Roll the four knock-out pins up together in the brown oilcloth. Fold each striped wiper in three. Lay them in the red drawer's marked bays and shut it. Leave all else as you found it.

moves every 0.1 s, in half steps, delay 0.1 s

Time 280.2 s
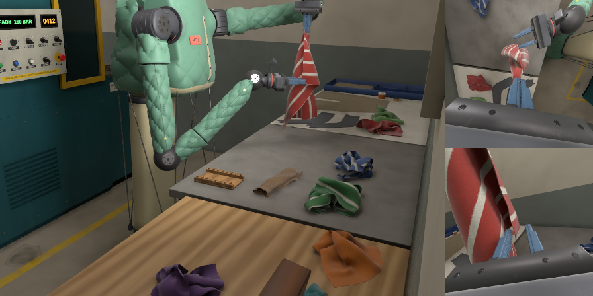C519 R591577710600501505505500400030e444654671 L592527729500600500414500551002e613504848

R506498500
hold
hold
hold
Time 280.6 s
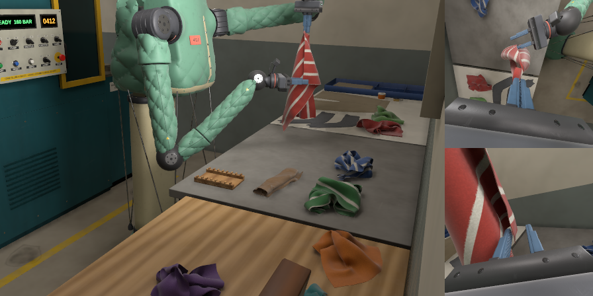C519 R594577710600501505505500400030e446653671 L592527729500600500414500551002e613504848

hold
hold
R498496499500500500470
hold
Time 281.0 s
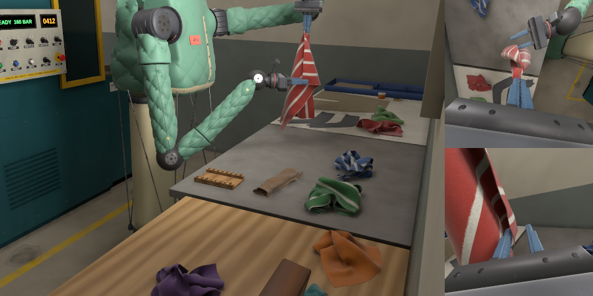C519 R594577710600501505505500400030e446653671 L592527729500600500414500551002e613504848

hold
R496498499
hold
hold
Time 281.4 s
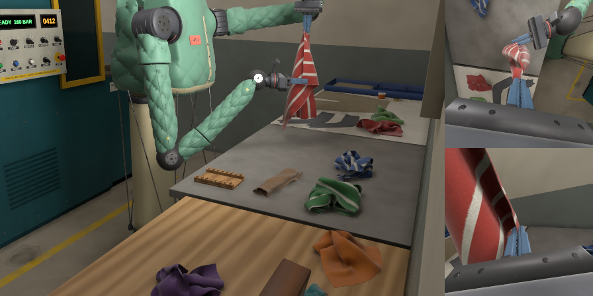C519 R594577710600501505505500400002e446653671 L592527729500600500414500551002e613504848

hold
hold
R498492499499494504500 L500498500
R497488497497490509500 L505500503
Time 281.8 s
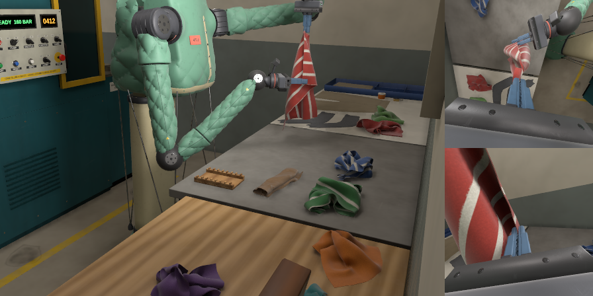C519 R594577710600501505505500400002e447653669 L592527729500600500414500551002e613504849

R498482492495484516500 L510502505
R497482490492480521500e563454384 L511504507
R496478489493478523500e569444376 L512504507
R496478489493476523500e568440387 L512504507
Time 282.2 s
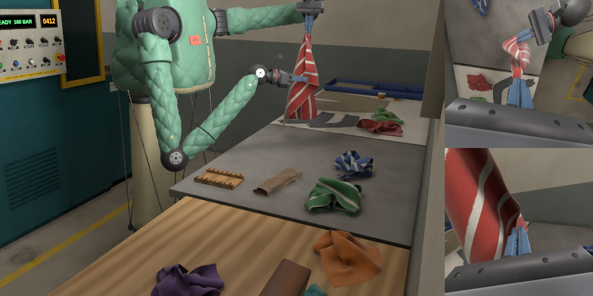C519 R594574709598513516517497401002e457645649 L595528731500600500414500551002e612505851

R495478491493476523500e564440401 L513504509
R495476489491478524500 L513502509
R495476489491478524500 L513502509
R495476489491478524500 L513504509
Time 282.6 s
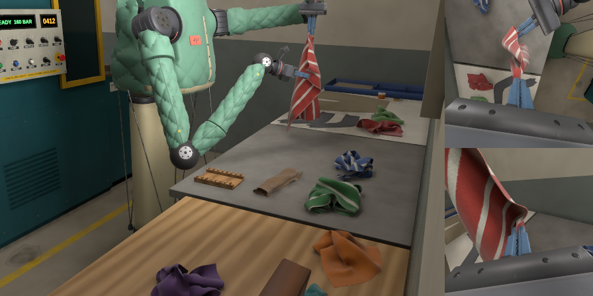C519 R593570707591530529532496405002e469633631 L599529732500600500414500551002e611507853

R495476489493478523500 L513504509
R493476492493478523500 L512504507
R493478492493478523500 L512502507
R493476492493478523500 L512502507
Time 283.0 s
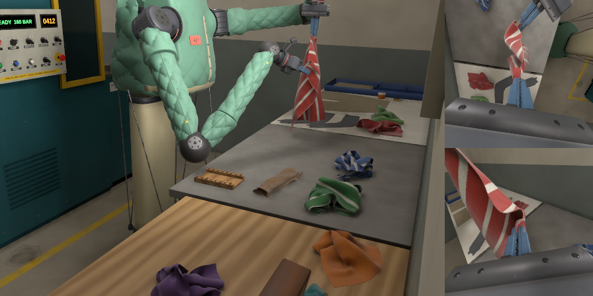C519 R593566705579547540547497412002e479620618 L602531734500600500414500551002e610508856

R496474493489478524500 L513502509
R496474493486482523500 L512504507
R498474492482484522500 L512504507
R497472490479486521500 L512502505
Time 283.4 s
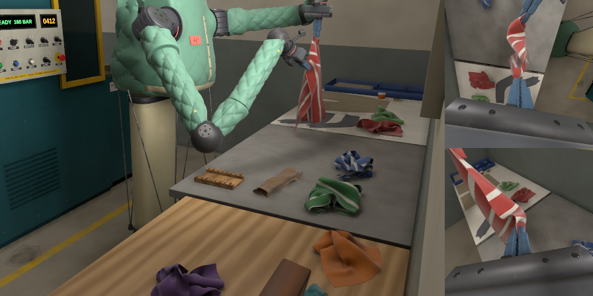C519 R592562703564562545559499419002e490607611 L606532736500600500414500551002e609509857

R497468490477486520500 L512500505
R498470492477486520500 L512502505e499500502
R498470494477488522500 L510502505e499500502
R498470494479488521500 L511500507
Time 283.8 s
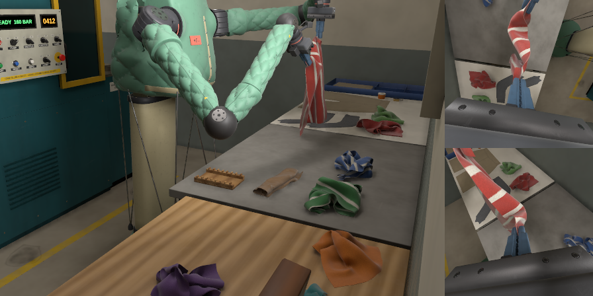C519 R593556702549577540567496426002e503591607 L609533737500600500414500551002e609509859

R498468492477488520500e554412484 L512502507
R500470492477486520500e548390473 L512502507
R500466492477486522500e542380468 L512502505
R498466492479488521500e538380474 L512502505
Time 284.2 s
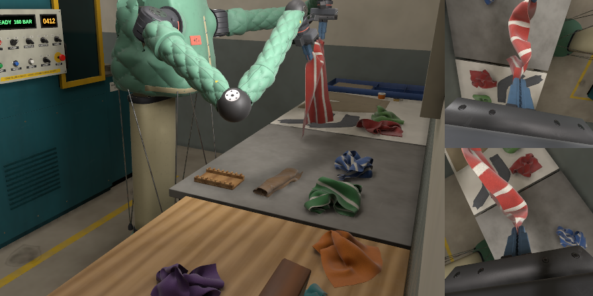C519 R593551701536588531573494432002e510577604 L612534738500600500414500551002e608510860

R498466492479488519500e536382482 L512502505
R500466492477488520500e534384487 L512502507
R500466492479486521500e532384496 L512500505
R498466492479486521500e527390500 L512502505
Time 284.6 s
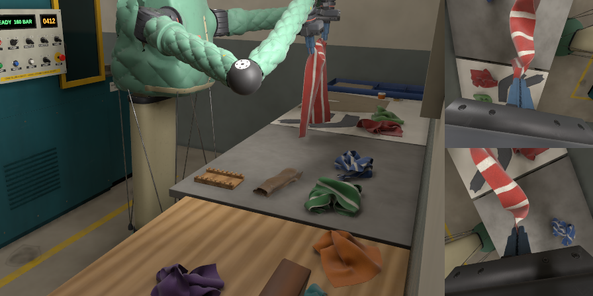C519 R594544699518597517580496440002e519545599 L616536740500600500414500551002e607511862

R498466492479488519500e525392505 L512502505
R498466492479488519500e524392511 L510502505
R498474492484490515500e519414513 L507500504
R498480494488492510500e514442510 L505498503
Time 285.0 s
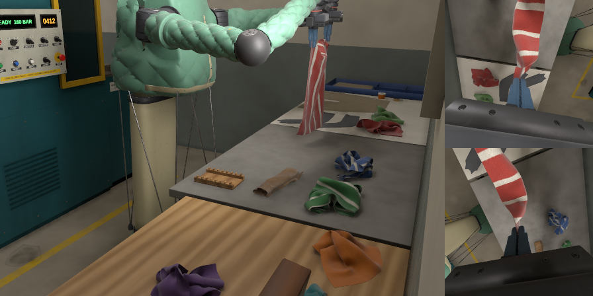C519 R594539698505600505585499447002e522528599 L618537741500600500414500551002e607511863

R497488497e510476512
Re506498506
R498496499500500500500
R498496499
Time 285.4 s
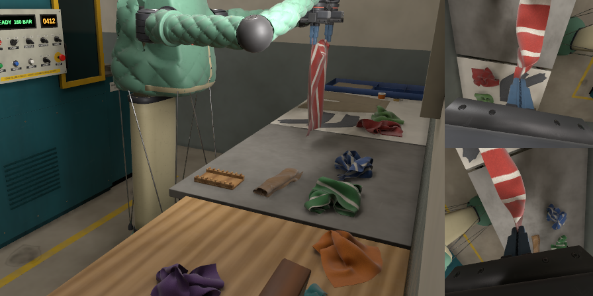C519 R594537697500600500587500450002e523520600 L619537741500600500414500551002e607511863

hold
hold
hold
hold
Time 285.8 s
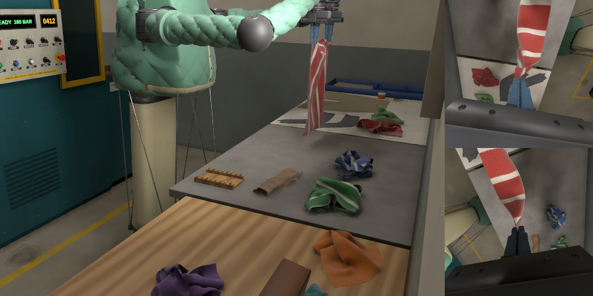C519 R594537697500600500586500450002e523520600 L620537741500600500414500551002e607511863

hold
hold
hold
hold
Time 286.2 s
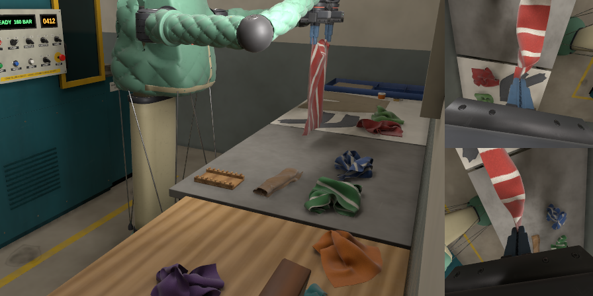C519 R594537697500600500586500450002e523520600 L619537741500600500414500551002e607511863

hold
hold
hold
hold
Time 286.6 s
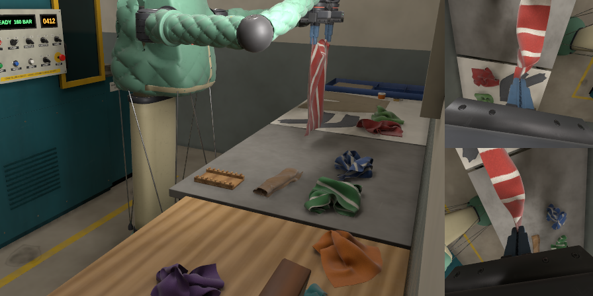C519 R594537697500600500586500450002e523520600 L620537741500600500414500551002e607511863

hold
hold
hold
hold
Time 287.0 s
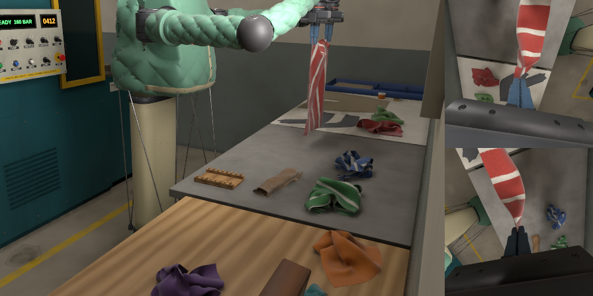C519 R594537697500600500586500450002e523520600 L620537741500600500414500551002e607511863

hold
hold
hold
R504502493e500496500 L505502494
R512508486e498482499 L515506489
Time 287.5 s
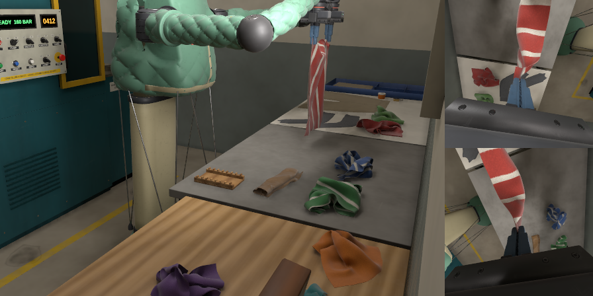C519 R595537697500600500586500450002e523519600 L620537741500600500414500551002e607511863

R523512478e494474495 L529512485
R529516472e495468497 L534516481
R532516469e492466494 L538516480
R530520470e498486499 L536520481
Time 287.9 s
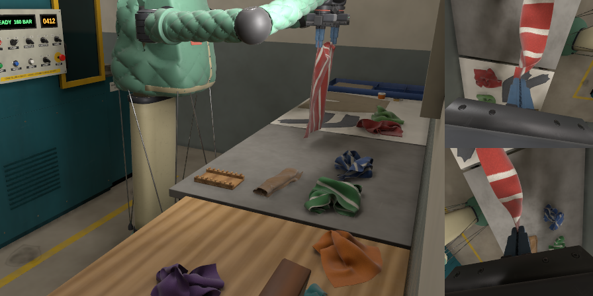C519 R600540692499600500586501450002e521514598 L626540738500600500414500551002e608512860

R531516472e506502506 L538518480
R531518472 L536520481
R524526476 L527526485
R510532484 L517528493
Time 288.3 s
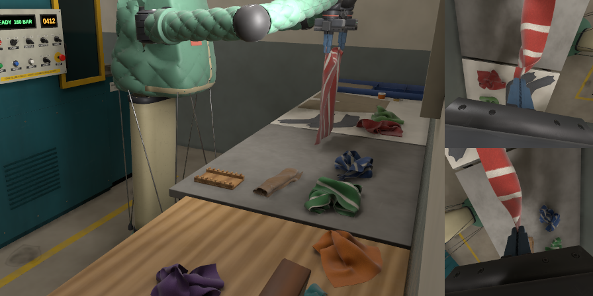C519 R608546686499600500586501450002e520513597 L635546734500600500414500551002e611515856

R489534499 L495532504
R473530513 L473530515
R462528520 L462528520
R460530521501500502500 L460530521
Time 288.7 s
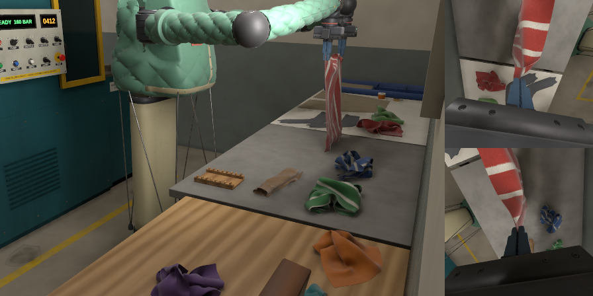C519 R604553687500600500586500450002e519517596 L632553736500600500414501551002e609518859

R458536521502500506500 L460536521503500503500e493512517
R458542521504500507500 L456542522504500507500
R456544522504500507500 L456542522505502509500
R455544522504500507500 L455542522504502507500
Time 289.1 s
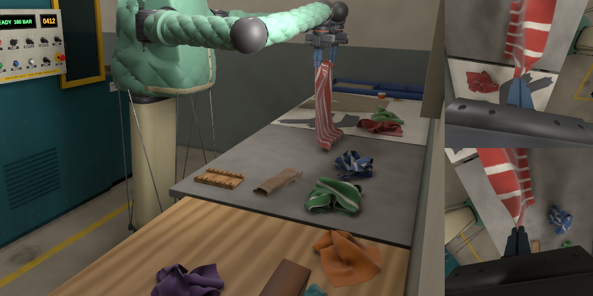C519 R597560691497600502586504450002e518521595 L625561740498600501414497551002e607519863

R453542525504500507500e501532502 L455540522504500507500
R453540525504500507500e498530499 L455540522504500507500
R455540524504498507500 L453542525504500507500
R455542524504498507500 L453542525504500507500
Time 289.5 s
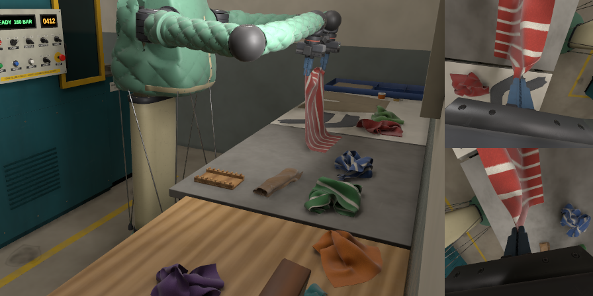C519 R588570696492600504586509450002e517527594 L616570745493600504414491551002e605523867

R455544524505500509500 L455542524504500507500
R455544522505500509500 L456542522505500509500
R456544522506500506500 L456542522504500507500
R456542522506500506500 L456542522504500507500
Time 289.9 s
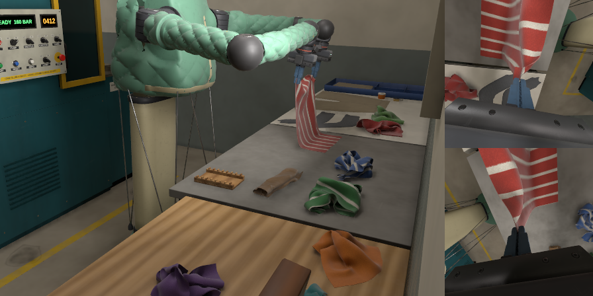C519 R579581702486599508585516450002e516536594 L607581751487599508415485550002e602527872

R455542524505500509500 L455542522505500509500
R457542524505500511500 L455544524505500511500
R457546524505500511500 L457544524505500511500
R456546522507500508500e495538504 L457546524505500509500e493512504
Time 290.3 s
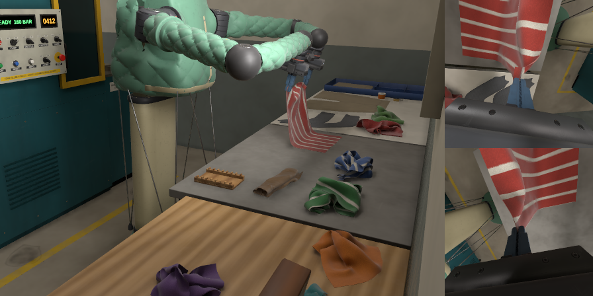C519 R570590707479597511584524451002e515544594 L598591756480597511416477550002e599531875

R458544521507500508500 L458542521505500509500
R458544521505500509500 L458542521505500509500
R456544522505500511500 L458544521507500510500
R456544522505500511500 L458544521507500510500
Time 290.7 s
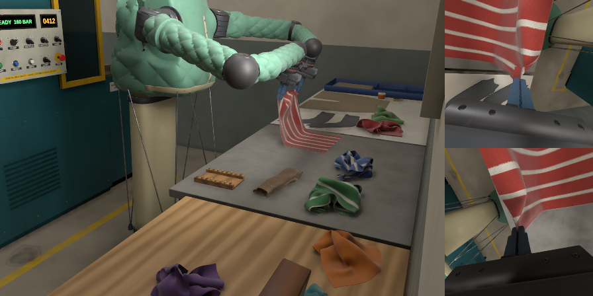C519 R562600712473595515582531452002e513552595 L590600761474595515418470548002e598533877

R458544521507500510500 L458544521505500511500
R459546523507500508500 L456544522505500509500
R458546521505500509500 L457544524505500509500
R458542521505500509500 L458542521505500509500
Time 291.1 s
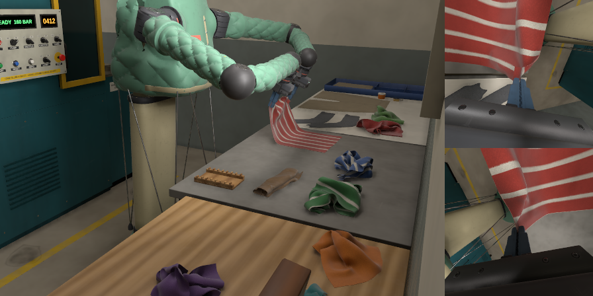C519 R554610717467592519580538454002e511560596 L582610765468593519420463547002e596537879

R467532516504500507500 L467534516504500507500
R476522511504500505500 L478522511504500505500
L487508506
R494502502
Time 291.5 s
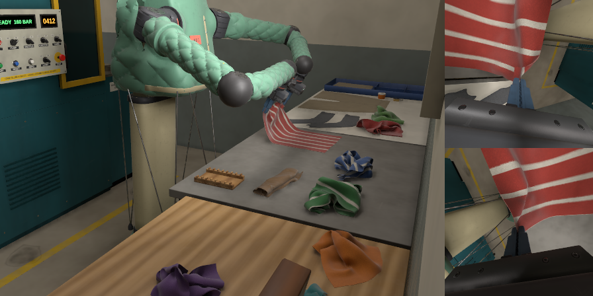C519 R549615719463590521578543455002e509566597 L577616768464591521422458546002e595539880

L498496499
hold
hold
hold
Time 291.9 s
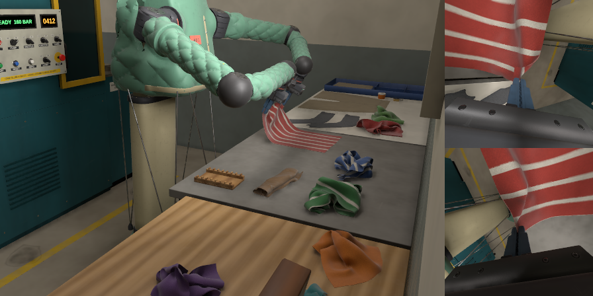C519 R549615719463590521578543455002e509566597 L577616768464591521422458546002e595539880

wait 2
L499498498
hold
L498496499
L496496499
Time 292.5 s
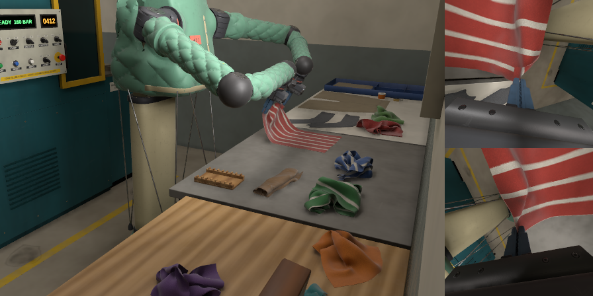C519 R549615719463590521578543455002e509565597 L577616768464591521422458546002e595539880

R499500496 L499498498
R508504491501500502500 L510504493
R518510484504500505500 L521510485e516506476
R531516478504500507500 L531516480e521506466
R537522472505500509500 L539520476
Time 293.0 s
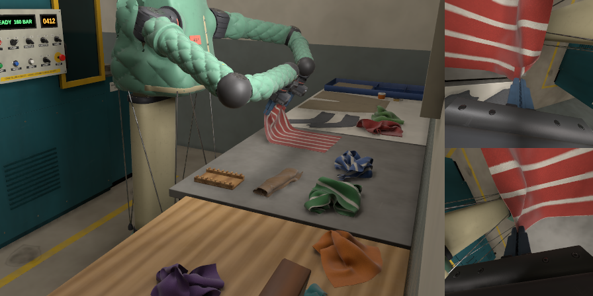C519 R553618717460589523577546455002e509567597 L582618765464591521422458546002e598540876

R537522472505500509500e502508506 L539522476
R537524472505500509500e502508506 L539522476499500498500
R536524474504500507500e505510509 L535522477499502496500
R534528475504500507500e503516510 L535526477
